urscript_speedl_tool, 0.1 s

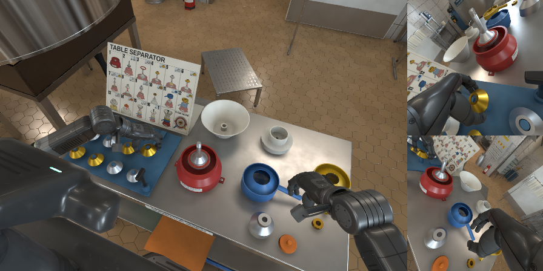R 259 615 255, 0 100 1, -13 -1 99, 26, tips 15 26 124, 24 67 125, 7 67 125, -10 41 66, -21 40 59. L -203 748 508, 0 100 0, -93 0 -38, 56, tips 15 -9 125, 24 -81 126, 6 -80 125, -9 -40 63, -21 -39 57. Base. Camera 810, 1 79 61, 100 -1 0

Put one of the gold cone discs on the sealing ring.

speedl(in_tool([0.000, 0.000, 0.000, 0.00, 0.00, 0.00]), a=5) # right
rq_move(185) # right
set_thumb([0.000, 0.000, 0.000]) # right
set_index([0.000, 0.000, 0.000]) # right
set_middle([0.000, 0.000, 0.000]) # right
set_ring([0.000, 0.000, 0.000]) # right
set_little([0.000, 0.000, 0.000]) # right
speedl(in_tool([0.100, -0.126, -0.177, -0.03, 0.02, 0.00]), a=5) # left
rq_move(147) # left
set_thumb([0.000, 0.000, 0.000]) # left
set_index([0.000, 0.000, 0.000]) # left
set_middle([0.000, 0.000, 0.000]) # left
set_ring([0.000, 0.000, 0.000]) # left
set_little([0.000, 0.000, 0.000]) # left
set_base([0.000, 0.000, 0.00])
